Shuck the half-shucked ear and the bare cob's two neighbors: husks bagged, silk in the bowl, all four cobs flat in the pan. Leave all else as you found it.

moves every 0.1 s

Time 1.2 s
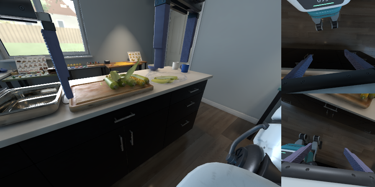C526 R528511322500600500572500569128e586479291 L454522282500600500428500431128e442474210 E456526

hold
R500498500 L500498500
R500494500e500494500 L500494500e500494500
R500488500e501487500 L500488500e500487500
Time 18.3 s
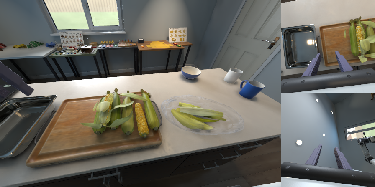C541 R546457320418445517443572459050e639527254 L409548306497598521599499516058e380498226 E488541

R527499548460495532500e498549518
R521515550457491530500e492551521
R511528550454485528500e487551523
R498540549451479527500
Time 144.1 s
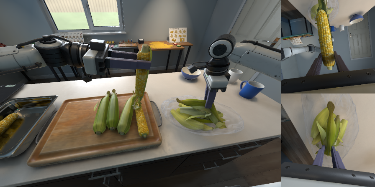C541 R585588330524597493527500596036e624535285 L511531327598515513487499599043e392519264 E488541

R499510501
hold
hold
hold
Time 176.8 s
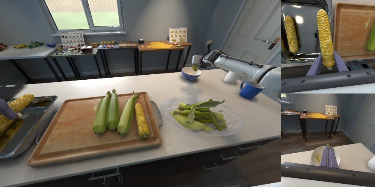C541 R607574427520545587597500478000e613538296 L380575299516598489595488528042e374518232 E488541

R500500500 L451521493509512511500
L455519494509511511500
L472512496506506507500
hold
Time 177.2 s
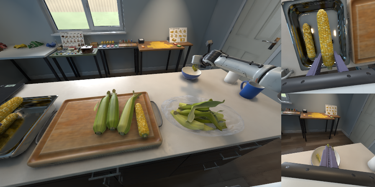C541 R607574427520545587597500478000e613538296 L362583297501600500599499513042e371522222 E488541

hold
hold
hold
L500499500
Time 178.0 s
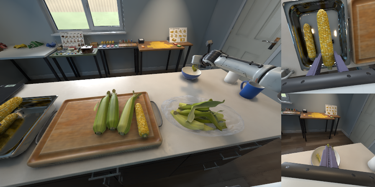C541 R607574427520545587597500478000e613538296 L362583297500600500599500513042e371522222 E488541

hold
hold
hold
hold
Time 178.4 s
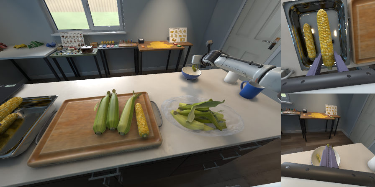C541 R607574427520545587597500478000e613538296 L362583297500600500599500513042e371522222 E488541

hold
hold
R501512504 L500517501501501500500
R502524508 L499534501
R502529509 L499541501
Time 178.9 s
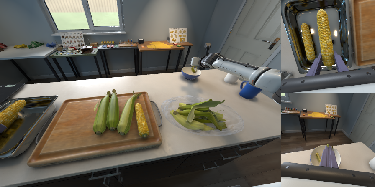C541 R607579429520545587597500478000e611541298 L362590297500600500599500512042e370525222 E488541

R502528508500500500530 L499538501
R502528508 L499530500
R502526508 L499521500500501500500
R501516505 L499517500
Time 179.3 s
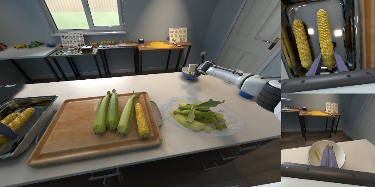C541 R608592433520545587598500478009e605546301 L362604297501600500599500511042e370528223 E488541

L497514500
L491508499
L485502499
L482500498501500501500
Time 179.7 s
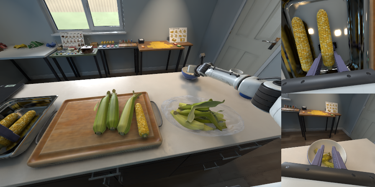C541 R608593433520545587597500478030e604547301 L358608297501600500599499511042e370529224 E488541

L481500498
L482500498e500498503
L484501498500500500510e501496503
L489501499500500500506e501498501
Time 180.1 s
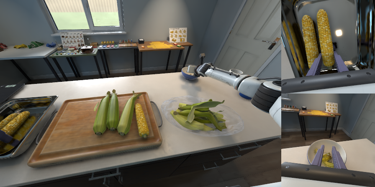C541 R608593433520545587597500478030e604547301 L350609296500600500599500511042e370529224 E488541

hold
hold
hold
hold
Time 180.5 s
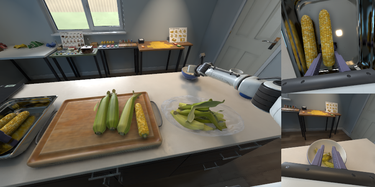C541 R608593433520545587597500478030e604547301 L349609296500600500599500511048e370529225 E488541

hold
hold
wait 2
R497485487 L500488500
R494469474 L500474500
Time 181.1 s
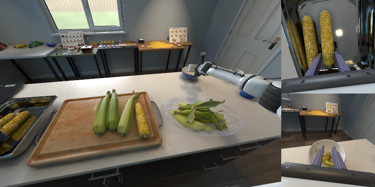C541 R607588429520545587597500478030e607546299 L349605296500600500599500511049e370528224 E488541

R495459469497499501500e533475476 L500460499
R494457469494497502500 L501452499
R491457468490495503500 L503448501
R488460466487494503514 L508447502500500500503
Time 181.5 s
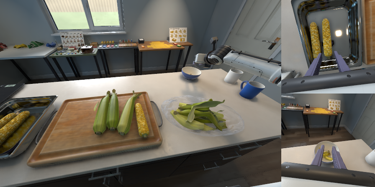C541 R604570415514554583598501483030e620536290 L350584296500600501599500511048e370524223 E488541

R484469464484493503500 L523452503501499500500
R480479463483492504500 L540461505501499499500
R479487463483492504500 L553475507502499499500e502489497
R478491464483492504500 L561486508503499499500
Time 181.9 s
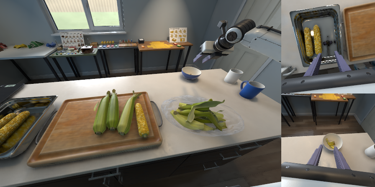C541 R596561399503573568600503493044e623529286 L369569298500600504599499513051e371519223 E488541

R477493463483492504500 L565491507503499499500
R476493463483492504500 L565493508503499498500
R477494463483492504500 L566494509503499498500
R477494462482492504500 L566494509504499498500e507486515
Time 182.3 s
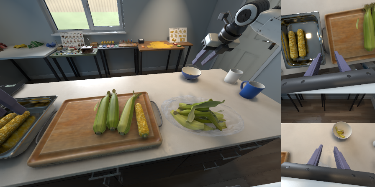C541 R586558383491587548600508504044e622526286 L398566302501600509599498514051e373516226 E488541

R476494458482492504500 L566493508504499498500e509483517
R474493455483493505500 L566493508503499497500e512482522
R473494452485493504500 L566494509503499497500e515482526
R473495451486494503500 L566493509504499498500e519480528
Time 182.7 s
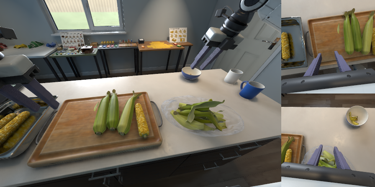C541 R575556363482595526598515512044e621523287 L426563305503599514599495516051e378508235 E488541

R475497450489495503500 L565493508504499498500e523479529
R475498450492496502500 L565492509504499498500e527479530
R476499451493497502500e508498490 L566492509503499498500e532479531
R478500455494498502500 L565493509503499498500e536480531
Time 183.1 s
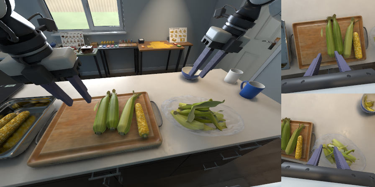C541 R564554342478597514597519515044e624522283 L455559309504598519598493517051e391497249 E488541

R486501472496499501500 L565495508504499498500e539482530
R495500490 L565498509504499498500e542484528
L561506509503499498500e543489527
L556513509e542495525
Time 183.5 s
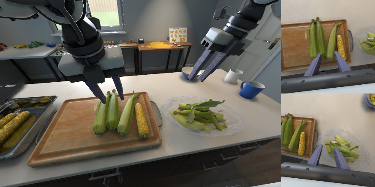C541 R562555337478597512597520515044e625522282 L483560312505597524598491519051e409491262 E488541

L549521508502500499500
L543528507
L540533507
L536532506
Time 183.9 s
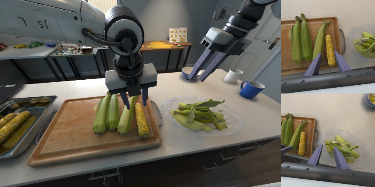C541 R562555337478597511597520515044e625522282 L502573315505597525598490519051e427492272 E488541

L522520504
R500500499
hold
L499500500
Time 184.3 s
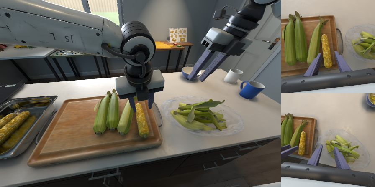C541 R562555337478597511597520515044e625522282 L505576316505597525598490518051e433495275 E488541

L500503500
L500517501
L499532501
L500535501
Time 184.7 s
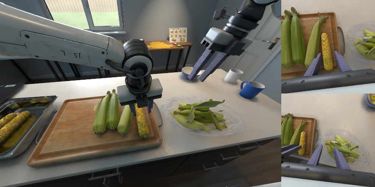C541 R562555337478597511597520515044e625522282 L505585316505597525598490518051e433497277 E488541

L500531500
L500525500
L500520500
L500519500
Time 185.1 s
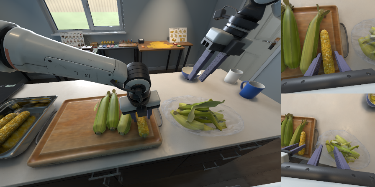C541 R562555337478597511597520515044e625522282 L505596316506597525598490518051e435502280 E488541

L500517500
L499510500
L500503500
hold
L500500500500500500460
L500500500500500500460
L500500500500500500460
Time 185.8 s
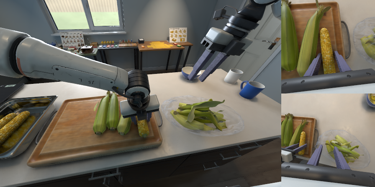C541 R562555337478597511597520515044e625522282 L505600316506597525598490518051e435504281 E488541

hold
hold
L500500500500500500490
L500500499500500500490
L500500499500500500490
L500500500
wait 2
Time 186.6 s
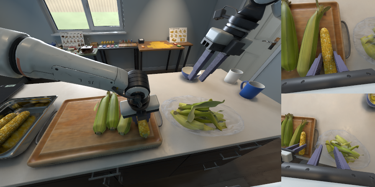C541 R562555337478597511597520515044e625522282 L505600316506597525598489518042e435504281 E488541

hold
hold
L500484500
L500468500e496483491
L500461500
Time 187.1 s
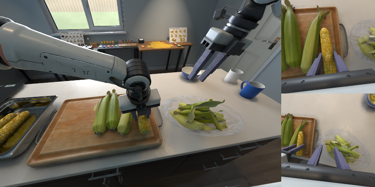C541 R562555337478597511597520515044e625522282 L505591316506597525598490518042e434501279 E488541

L498461500
L493463500
L484467500
L466475498500501501500
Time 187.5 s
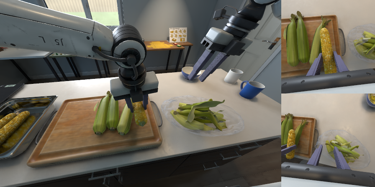C541 R562555337478597511597520515044e625522282 L500576316506597525598490518042e429495274 E488541

L448483497
L438492496499501501500
L436499496499501502500
L437502496e454507472
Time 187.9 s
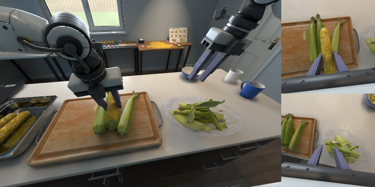C541 R562555337478597511597520515044e625522282 L473573314505597525598491516042e407496264 E488541

L437502497500500502500e457509469
L436502497500501502500e459513467
R496502500 L436502496499501502500e463516466
R478508497500502502500 L436502496499501502500e467517465
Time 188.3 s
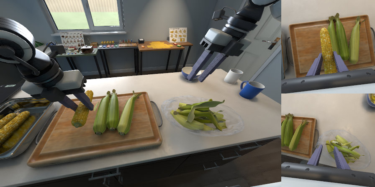C541 R560556337477597512597521514044e625522282 L445574313503597524599493515042e388502249 E488541

R460515493499505503500 L437502496500501502500
R451517492499506504500 L437501497500500502500
R449518492499506504500 L436501497500500503500
R450518492499506504500 L437501497
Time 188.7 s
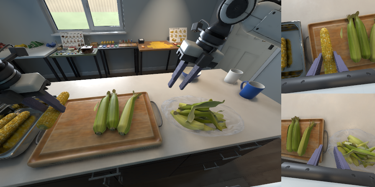C541 R538563334473596512596526505044e619523288 L417575311501597524599496514042e376511234 E488541

R451518492499506504500 L437501497500501502500e487516471
R451518492500505505500 L436502496500501502500e491514476
R451518492500505505500 L436501497500501502500e493513480
R451518493499506505500 L437501496500501502500
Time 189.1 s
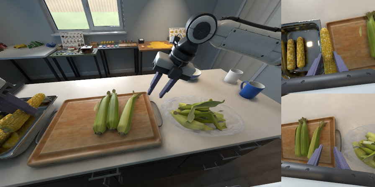C541 R517571330469594514595532497044e610523297 L388576309500597524599497512042e371518222 E488541

R450518493499506504500e471498519 L438502497500501502500
R450518492500506504500 L446511497
R454516493500505504500 L457517498500500502500
R472510495500503503500 L476512499
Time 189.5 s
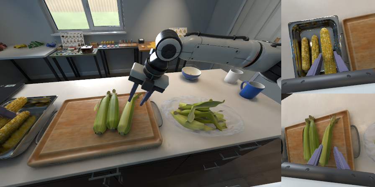C541 R496579327465592516592537489044e595523306 L367582308498597523599499512042e370523218 E488541

R492502499500501502500 L493503500
hold
hold
hold
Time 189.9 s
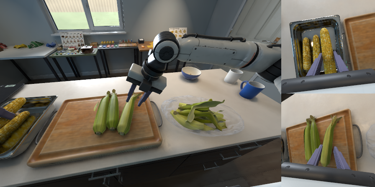C541 R495579327464592516592538488044e594524306 L366582308497597523599500512042e370523217 E488541

hold
L501499501
hold
hold
hold
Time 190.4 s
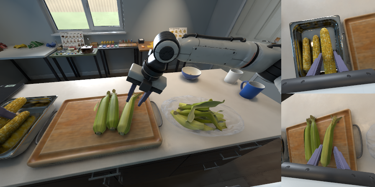C541 R496579327464592516592538488044e594524306 L366582308498597523599500511042e370523218 E488541

L500518499
R500500500 L500537499
L499544499
L499540499
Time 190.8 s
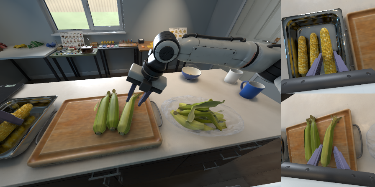C541 R496579327464592516592538488044e594524306 L366595308498597523599500511042e369527217 E488541

L500531499
L500521499
L496515499
L491511499
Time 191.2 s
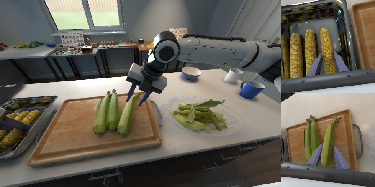C541 R495579327464592516592538488044e594524306 L365606308498597523599500511042e369529218 E488541

L486506498
L483502498500500500510
L488501498500500501506
hold
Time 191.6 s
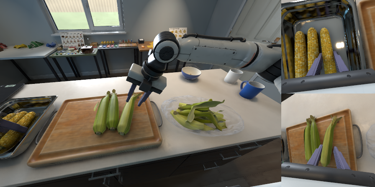C541 R495579327464592516592538488044e594524306 L360608307498597523599500511042e369530218 E488541

hold
hold
hold
L500500500
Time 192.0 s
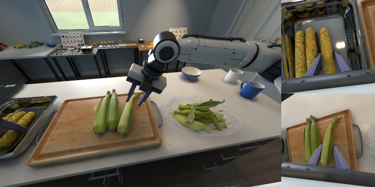C541 R495579327464592516592538488044e594524306 L359608307497597523599500511048e369530217 E488541

hold
hold
hold
R495513500 L500489500
R490525500500500501500 L500476500
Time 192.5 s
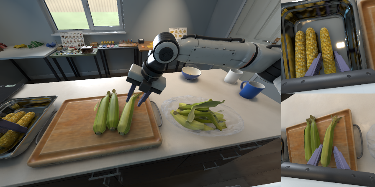C541 R495581327464592516592538488044e593525307 L359606307497597523599500511048e369530217 E488541

R489526500 L500464501
R491521500 L501456501
R493517501 L501451500
R494513501500500500460 L504449500
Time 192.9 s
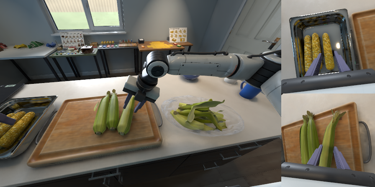C541 R490591327463592516592539488044e590530309 L360588307497597524599500511048e369527216 E488541

R497507500500500500460 L513451500e503483504
R500502500500500500460 L524454499499499499500e503484505
L535461498e503486506
R501504500500500500472 L543470499499499500500
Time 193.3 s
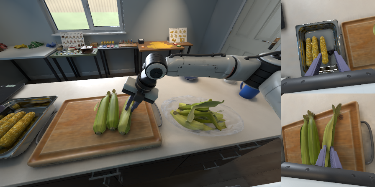C541 R489591327462591516591540489005e589530309 L370568307498597523599500512048e370521219 E488541

L547475501498499500500
L550478501
L551479500499499500500
L551479500499499499500
